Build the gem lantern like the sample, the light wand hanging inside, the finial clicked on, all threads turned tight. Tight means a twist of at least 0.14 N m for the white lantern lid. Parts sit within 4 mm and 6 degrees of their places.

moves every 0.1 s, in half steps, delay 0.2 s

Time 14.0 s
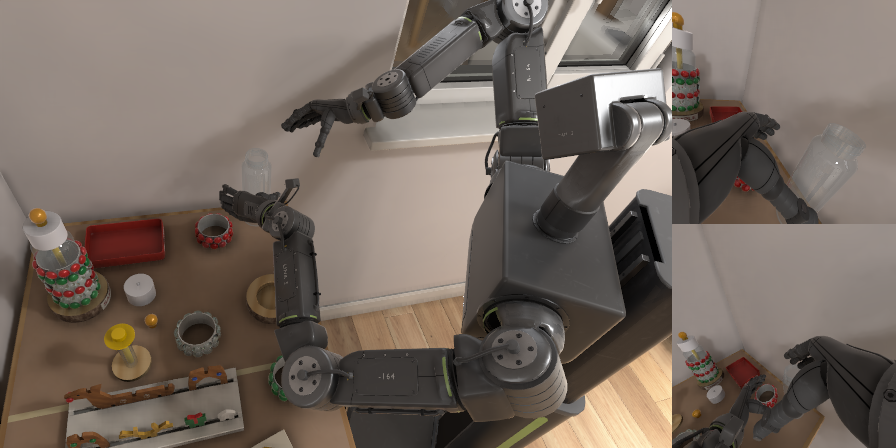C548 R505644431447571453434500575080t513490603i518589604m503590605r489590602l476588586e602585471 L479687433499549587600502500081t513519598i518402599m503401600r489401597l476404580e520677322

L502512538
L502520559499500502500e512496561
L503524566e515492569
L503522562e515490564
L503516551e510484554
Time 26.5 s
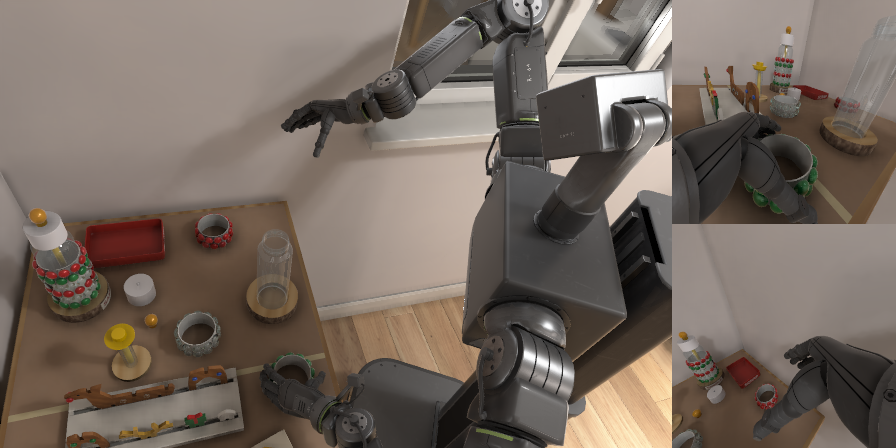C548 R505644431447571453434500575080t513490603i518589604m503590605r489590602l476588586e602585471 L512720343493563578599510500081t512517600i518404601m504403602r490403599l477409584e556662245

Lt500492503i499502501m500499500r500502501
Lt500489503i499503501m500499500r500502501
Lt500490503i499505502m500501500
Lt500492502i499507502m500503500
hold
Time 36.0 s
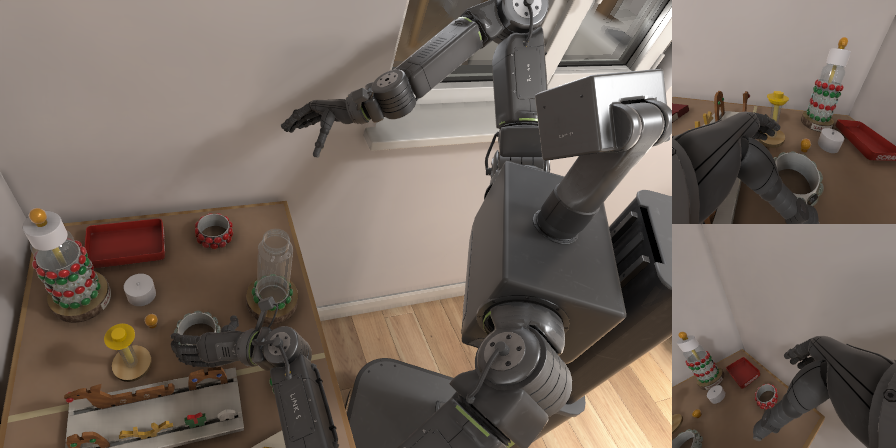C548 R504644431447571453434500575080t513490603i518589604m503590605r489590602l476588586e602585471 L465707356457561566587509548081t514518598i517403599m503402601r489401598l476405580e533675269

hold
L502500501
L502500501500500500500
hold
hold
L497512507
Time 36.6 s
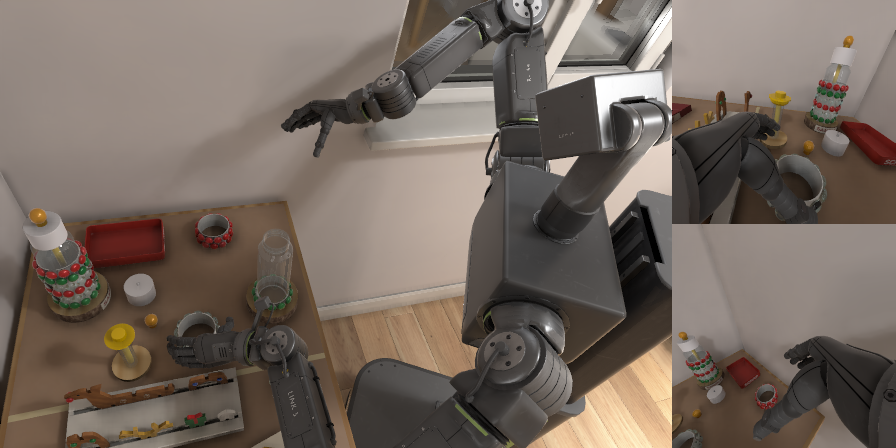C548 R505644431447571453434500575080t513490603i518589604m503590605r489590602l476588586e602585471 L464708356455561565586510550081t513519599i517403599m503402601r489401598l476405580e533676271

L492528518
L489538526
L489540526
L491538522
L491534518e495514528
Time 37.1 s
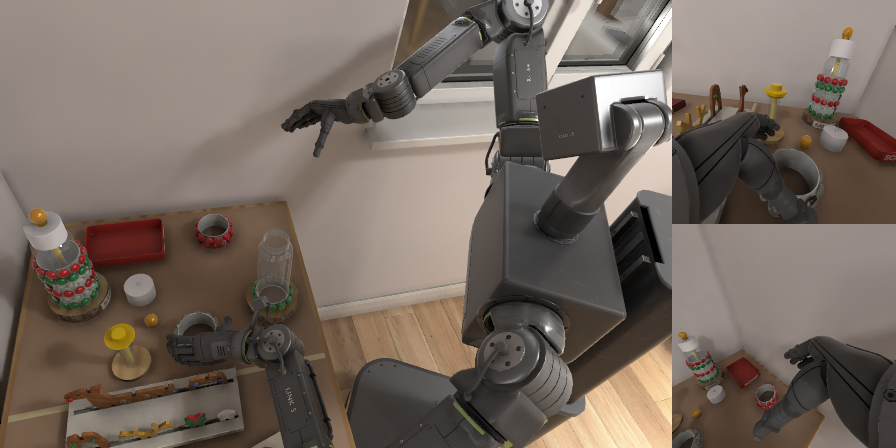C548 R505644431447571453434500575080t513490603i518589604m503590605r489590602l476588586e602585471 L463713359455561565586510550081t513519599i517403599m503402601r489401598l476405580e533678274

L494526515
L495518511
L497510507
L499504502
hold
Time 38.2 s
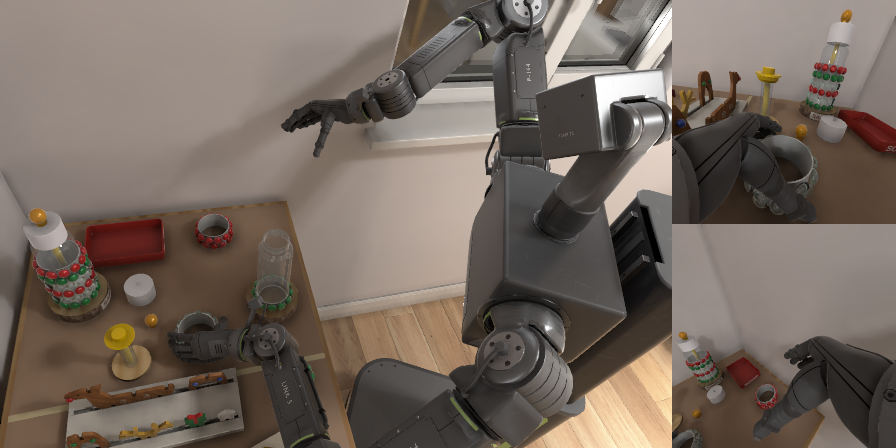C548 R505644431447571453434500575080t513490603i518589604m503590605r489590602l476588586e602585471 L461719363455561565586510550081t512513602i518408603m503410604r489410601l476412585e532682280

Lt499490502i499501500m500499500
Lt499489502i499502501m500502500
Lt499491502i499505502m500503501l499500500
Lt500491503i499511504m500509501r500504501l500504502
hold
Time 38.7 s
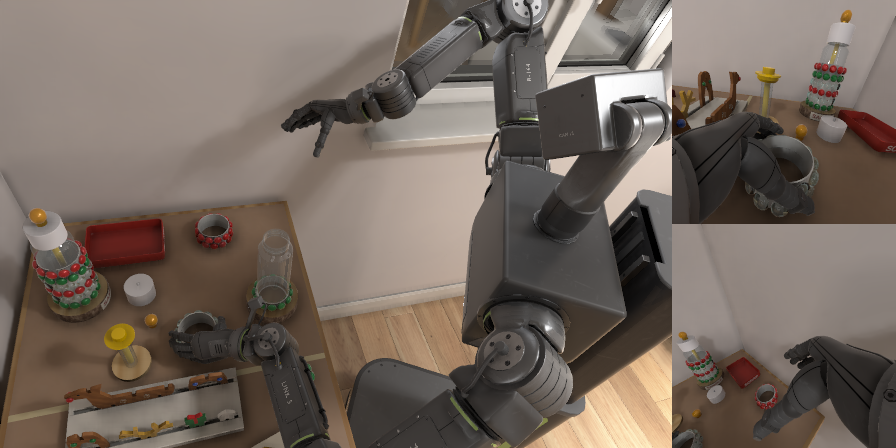C548 R505644431447571453434500575080t513490603i518589604m503590605r489590602l476588586e602585471 L461719363455561565586510550081t513508603i518409603m503410605r489411602l477416588e532682280

Lm500507500
L500500500500500500500t500487503i499508502m500506500r500502501l500501500
Lm501505500
hold
L503492499
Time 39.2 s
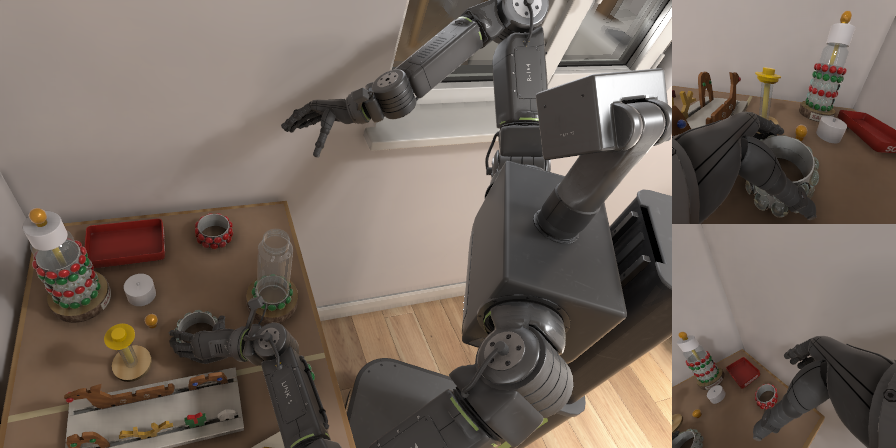C548 R505644431447571453434500575080t513490603i518589604m503590605r489590602l476588586e602585471 L461719363455561565586510550081t513513603i518411604m503412605r489412602l477419589e532682280

L503480499t498488503m500506501l500499499
L503458499500502500500
L504432502500504500500
L509406504502510501500e480458475
L516386509504518502500t497487503r501501500e479446467
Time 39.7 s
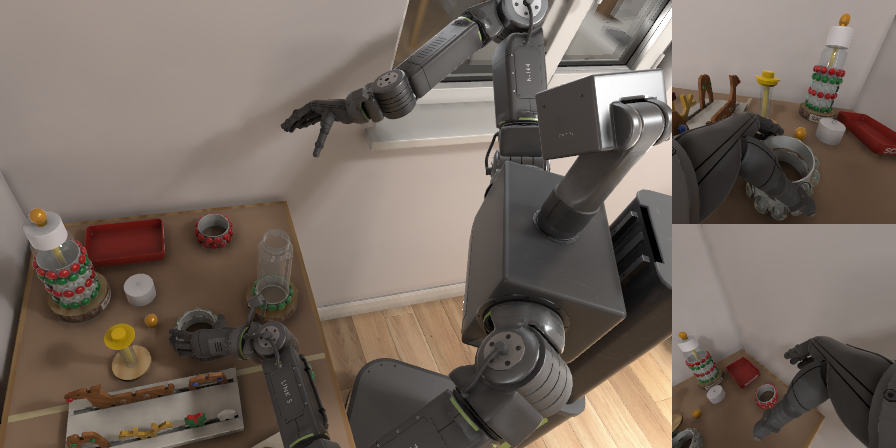C548 R504644431447571453434500575080t513490603i518589604m503590605r489590602l476588586e602585471 L461718363455561565586510550081t514511603i518411604m503412605r489412602l476420590e532681279

L525376513504524502500e480440466
L532372517504528502500e481438466
L538372522504532502500e482438471
L541374526504534502500e482438475
L548376531504534502500e482438482
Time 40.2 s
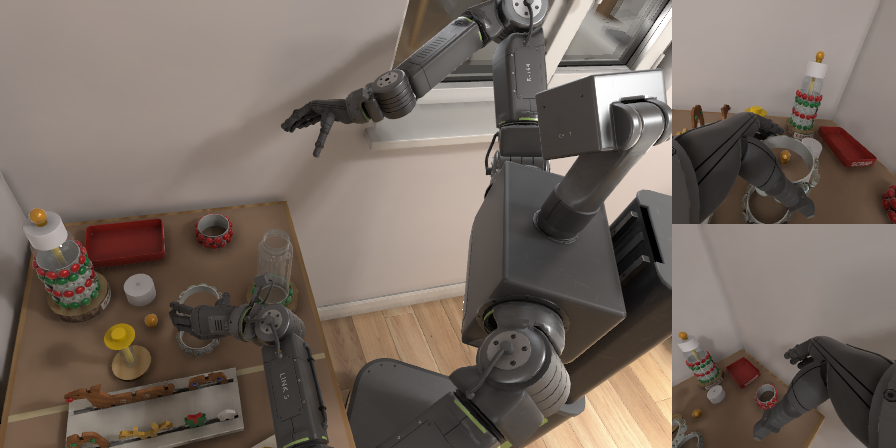C548 R505644431447571453434500575080t513490603i518589604m503590605r489590602l476588586e602585471 L463697365462560570591510541081t512511603i518411604m503412605r489411602l476420590e528671273

L553380535506534502500
L561386540506536502500
L568394545506536502500
L578410552504534502500
L590432559504532500500
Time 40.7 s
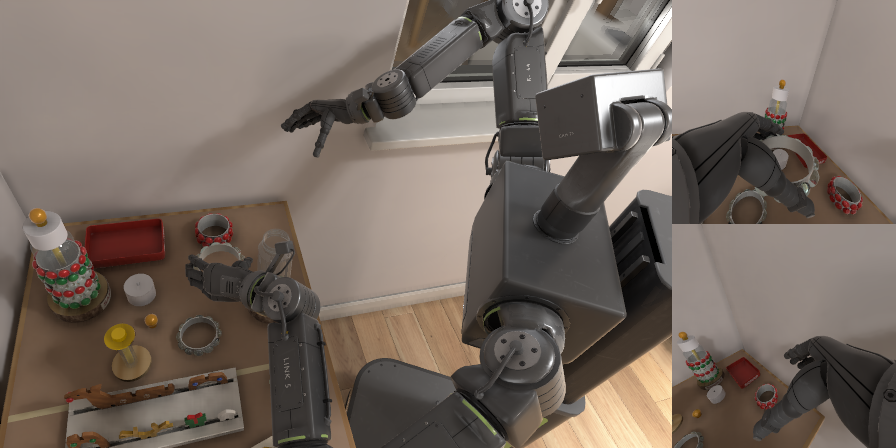C548 R505644431447571453434500575080t513490603i518589604m503590605r489590602l476588586e602585471 L475669373481558580598510516081t512511603i518411604m503412605r489411602l476420590e524658269

L592468560504530500500t500488503l501500500e480492527
L584506554504526500500
L563532541504520500500
L539542525502514501500
L521536511502510501500
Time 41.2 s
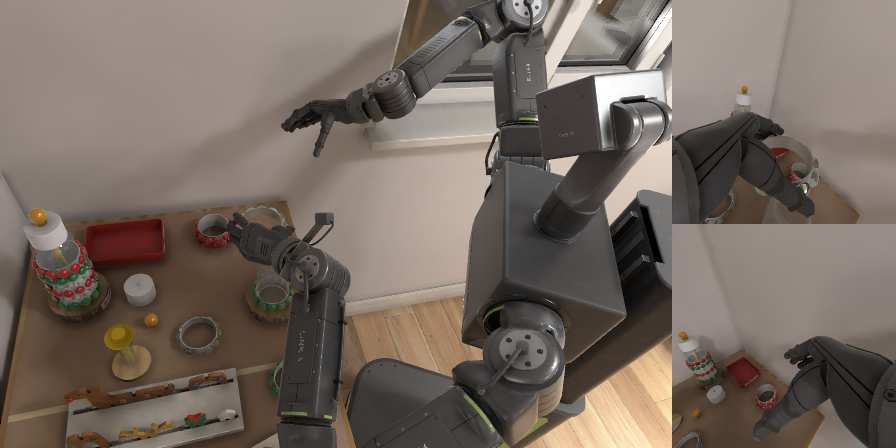C548 R505644431447571453434500575080t513490603i518589604m503590605r489590602l476588586e602585471 L492657384499555583599510494081t512511603i518411604m503411605r489411602l477419589e520655273

L511526505
hold
hold
hold
hold
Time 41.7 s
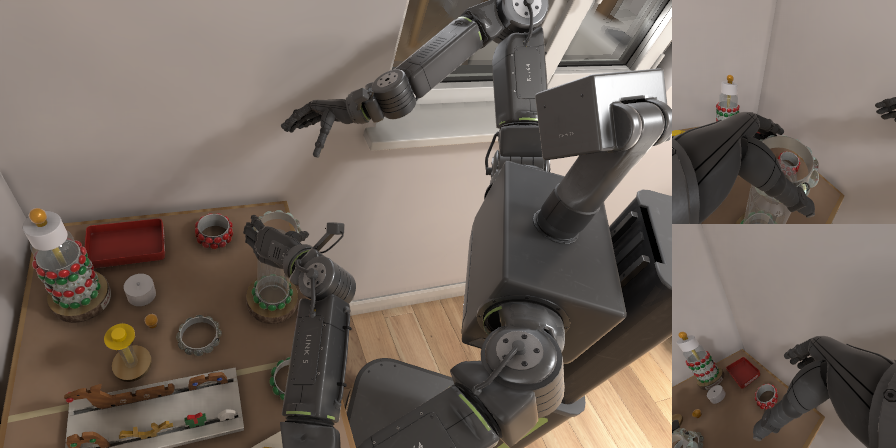C548 R505644431447571453434500575080t513490603i518589604m503590605r489590602l476588586e602585471 L498664388505554584599511487081t512511603i518411604m503411605r489411602l477419589e521659275

L500522500496500500500
L500546500493500501500
L500572500
L500586500e519538497
L501594498
L501596498
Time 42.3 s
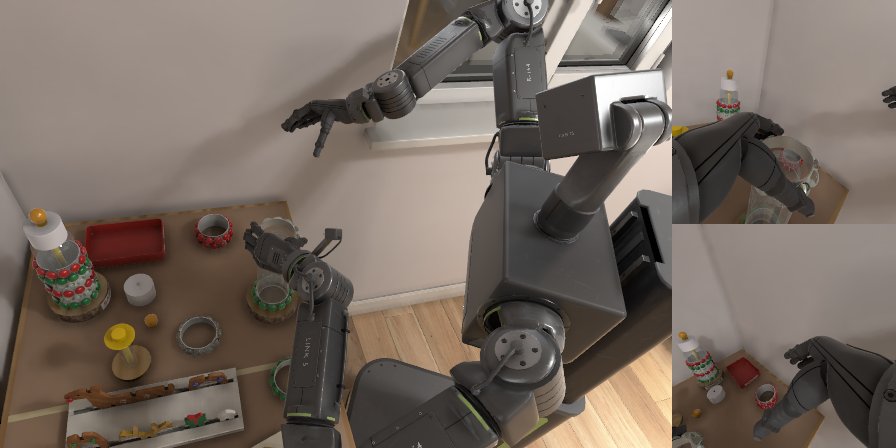C548 R505644431447571453434500575080t513490603i518589604m503590605r489590602l476588586e602585471 L498670388505556582599511487081t512511603i518411604m503411605r489411602l477419589e522662275

L502598496
L503598499
L503600497e529544503
L501600498t499489503r500502500l500501501
L501592498
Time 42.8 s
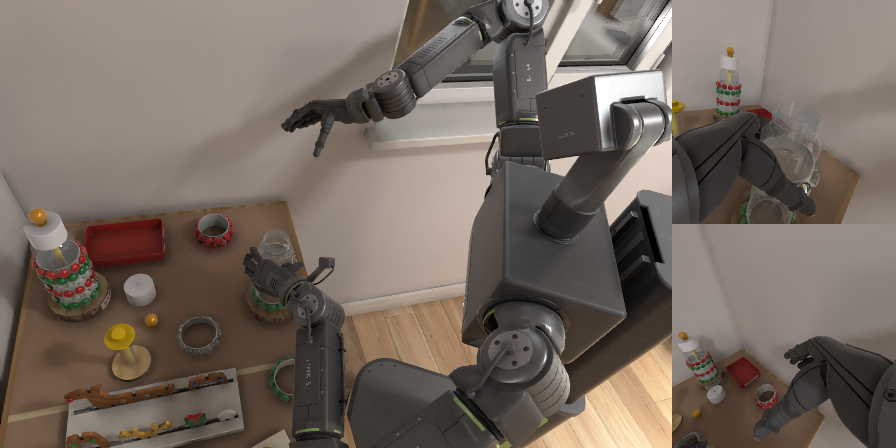C548 R505643431447571453434500575080t513490603i518589604m503590605r489590602l476588586e602585471 L497690388505556582598511487081t513511603i518411604m503412605r490411602l477419589e528672274

L501580498
L503562499i499507502l500499500
L503546499
L501528498
L501516498
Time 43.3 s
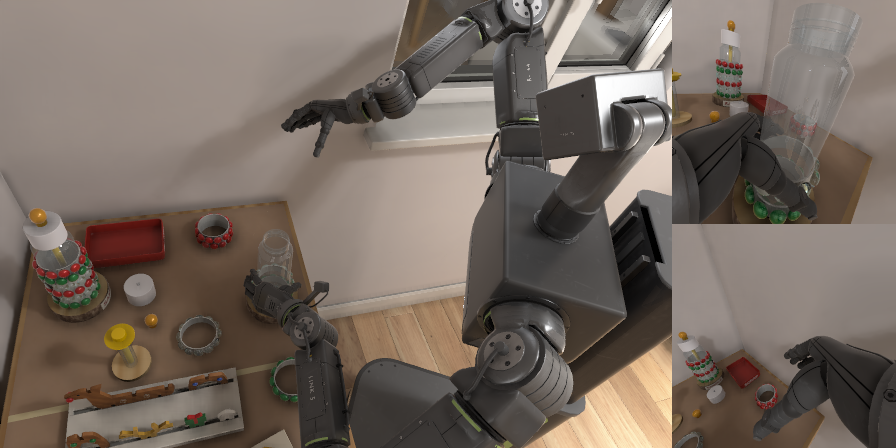C548 R505644431447571453434500575080t513490603i518589604m503590605r489590602l476588586e602585471 L497707388505556582599511486081t514513602i518411604m503412605r489412602l477420590e534681276

Lt497487503l500501500
hold
hold
L501498498
hold
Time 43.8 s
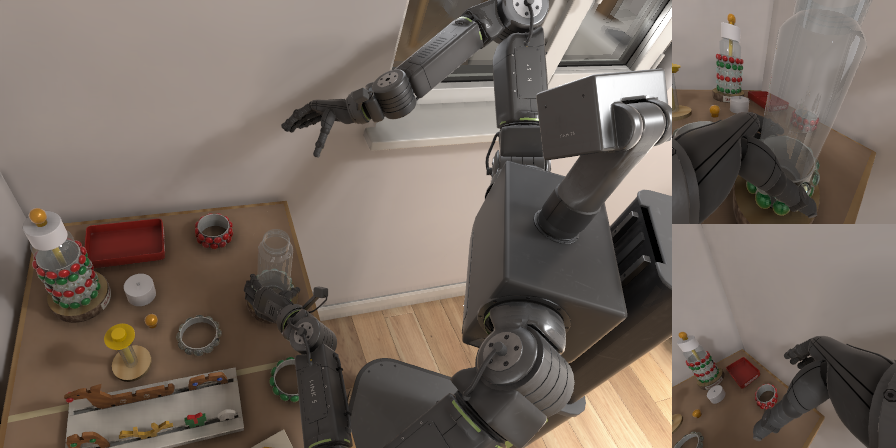C548 R505644431447571453434500575080t513490603i518589604m503590605r489590602l476588586e602585471 L497712388505557582598511487081t514512603i519411604m503412605r490412602l477420590e535683276

Lt496489502m501506500r500503501
hold
hold
hold
hold
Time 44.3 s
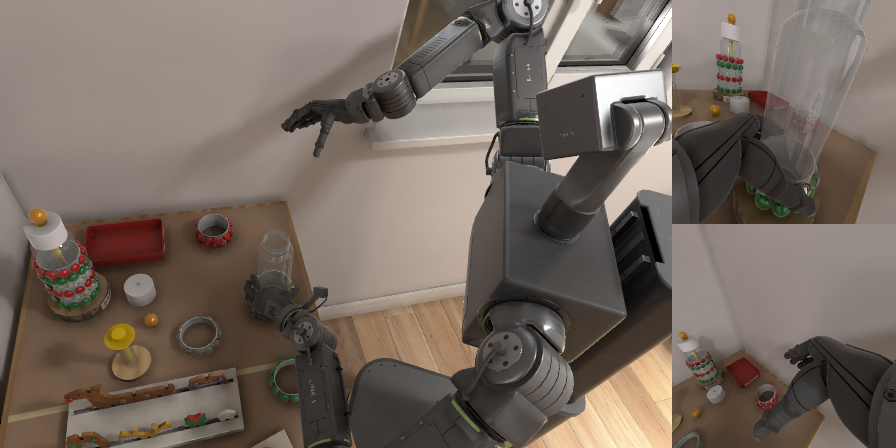C548 R505644431447571453434500575080t513490603i518589604m503590605r489590602l476588586e602585471 L497712388505557582599511487081t513510603i518412604m504413605r490413602l477421590e535683276

hold
Lt497490503i499506502r500501500l501499500
L501500498t498495501i499503501m500503500
Lt500499500i500500499m500499500r500499500l499500500
L501502498t500499500i500500499l500501500
Lt500501500i500498499m500498500r500498500
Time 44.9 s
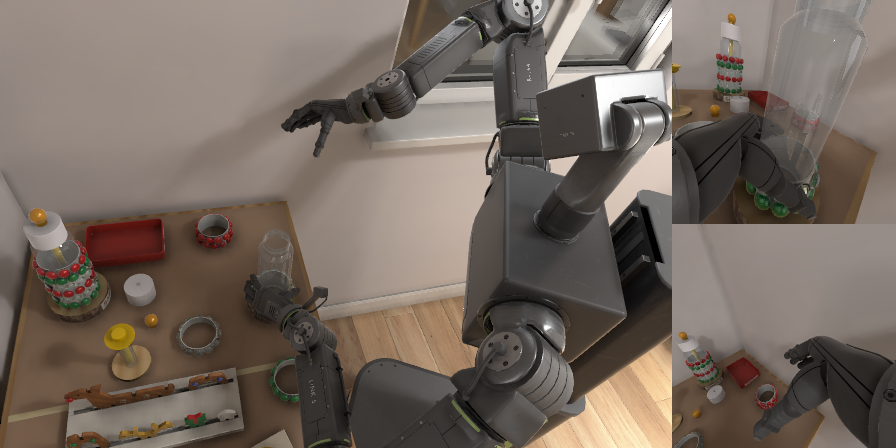C548 R505644431447571453434500575080t513490603i518589604m503590605r489590602l476588586e602585471 L497712388505557582599511487081t513512603i519411604m504412605r490412602l477420590e535683276

Lt499502500i500497499m500498499r500498500l500499500
L501496498t499502499i500496498m500497498r500497499l500498499
L501490492t499509495i499490494m500492495r500492496l500490495
L498480484t499507495r500493496l500488493
L496466472t499505496i499494496
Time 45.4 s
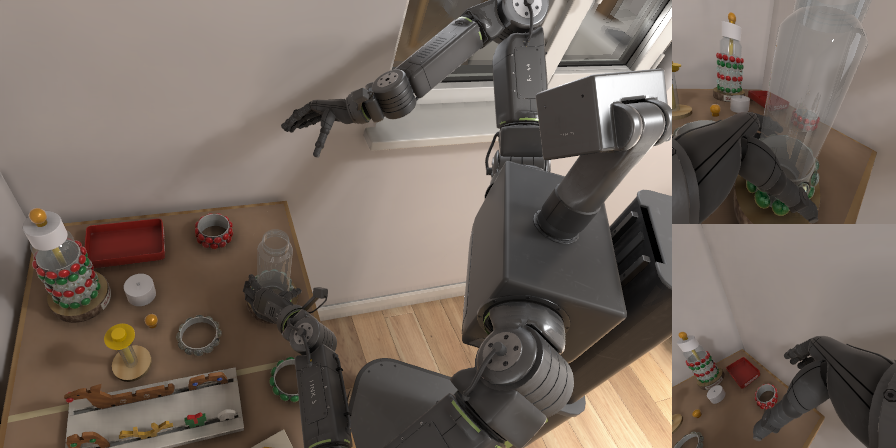C548 R505644431447571453434500575080t513490603i518589604m503590605r489590602l476588586e602585471 L497712388505557582599511487081t514516601i519407602m504408604r490409601l477419589e535683276

L496456464t499499500i499500500m499499500
L496452457t500497501i500503502l500497497
L497448455498500499500t501498501i500504503
L495444455493500497500t500499501
L495440455485500494500i500501501
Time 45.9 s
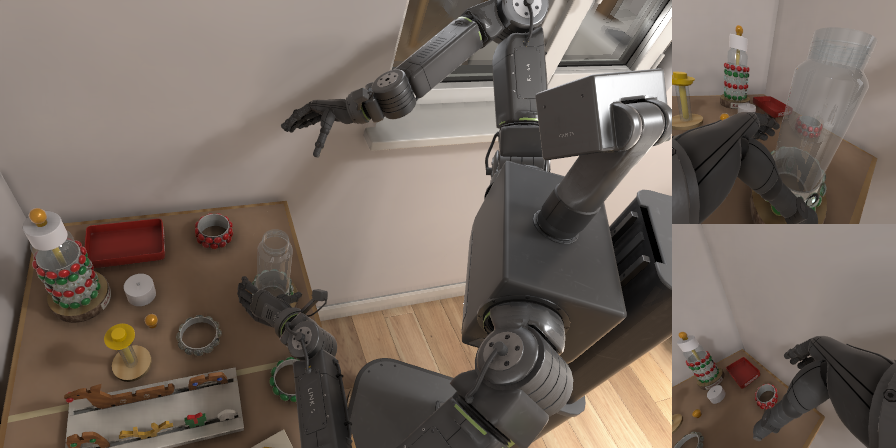C548 R505644431447571453434500575080t513490603i518589604m503590605r489590602l476588586e602585471 L496705381505557582599511487081t513519599i518402599m503402601r489402598l477407582e535678270

L494442461478500491500
L496446468477498488500e469424485
L498456478479500489500
L501466483482500492500
L501478487
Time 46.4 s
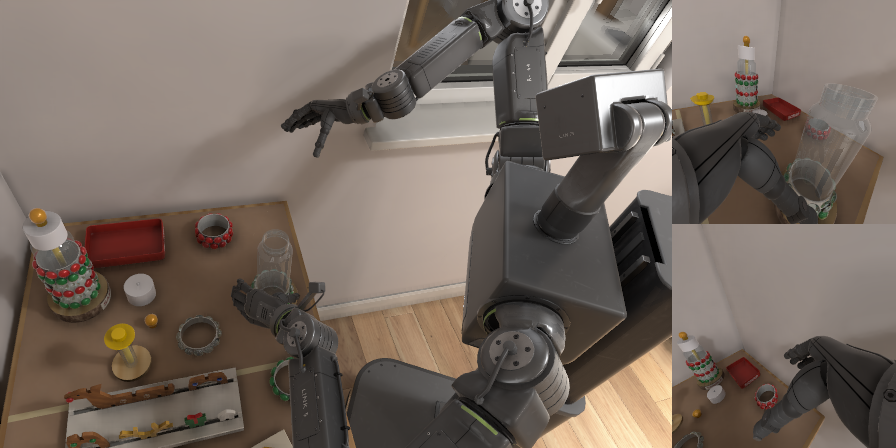C548 R505644431447571453434500575080t513490603i518589604m503590605r489590602l476588586e602585471 L495693373508566575599503487081t512518600i518403600m503403601r489402598l477408582e531664263

L501486492493500497500
hold
hold
hold
hold
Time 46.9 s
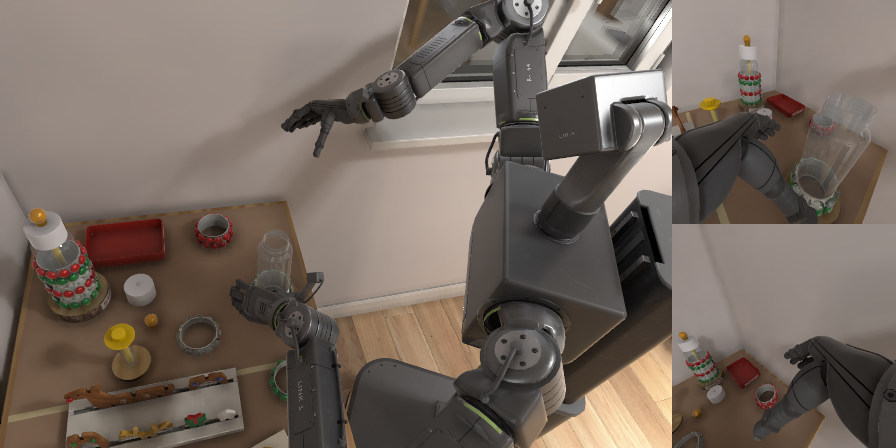C548 R505644431447571453434500575080t513490603i518589604m503590605r489590602l476588586e602585471 L495690371510571570599499487081t512518600i518403600m503403601r489402598l477407582e529657263

B503502500
B513508500
Ll499498498 B527516500
B538523500
B545527500
Ll499497498 B546528501
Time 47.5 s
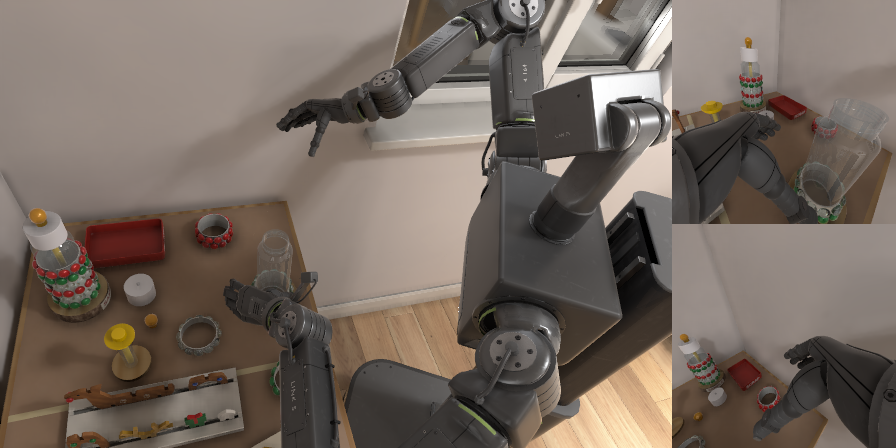C548 R500643430446570453434500575080t513490603i518589604m503590605r489590602l476588586e596585469 L490689369509571570599500487081t512518600i518403600m503403601r489402598l477407582e522657261

B542526501
B533520500
Ll500500499 B521512500
Ll500501500
hold
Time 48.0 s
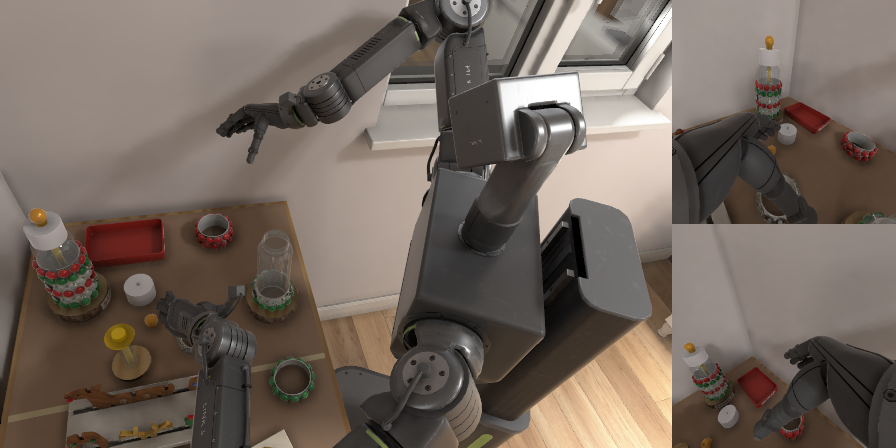C548 R472644421447571453434500575080t513490603i518589604m503590605r489590602l476588586e571585462 L462690361510571570599499487081t512518600i518403600m503403601r489402598l476404580e497657253

hold
hold
hold
hold
hold
